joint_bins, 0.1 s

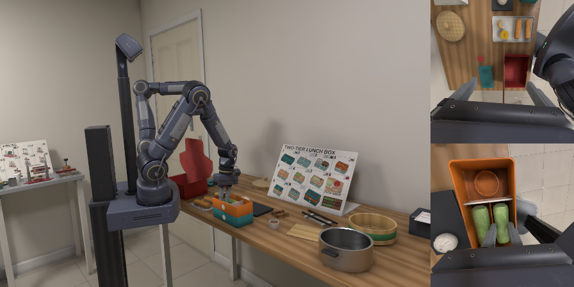R joints -12 35 -4 118 -28 43 102, 365 -161 89, -13 -4 -99, -92 -36 14, 25. L joints -19 -2 -6 97 -20 89 -55, 355 243 380, 0 0 -100, -94 -35 0, 110. Torso joints 589. Base. Camera 51 -1419 559, 22 96 -16, 97 -23 -5

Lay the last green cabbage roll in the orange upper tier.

127 125 128 129 128 128 128 58 128 128 128 128 128 128 128 255 128 128 128 128
